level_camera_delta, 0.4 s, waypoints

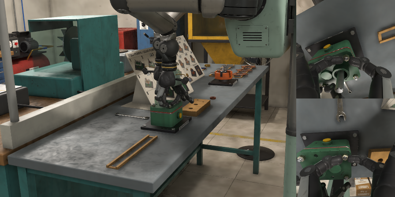R 49 417 1596, 0 100 1, 41 -1 91, 9, tips 0 -15 128, 23 100 131, 0 11 129, -23 102 130. L 70 417 1477, -1 100 0, -79 0 -61, 10, tips 0 15 129, 23 -98 133, 0 -12 130, -23 -99 133. Base. Camera 511, -1 25 97, 100 4 0

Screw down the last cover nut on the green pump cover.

R501499500500561500491t500504499i500495503m500495499r500497503 L501500499499560501490t500496499i500500500m500504498r500500500 B500500500
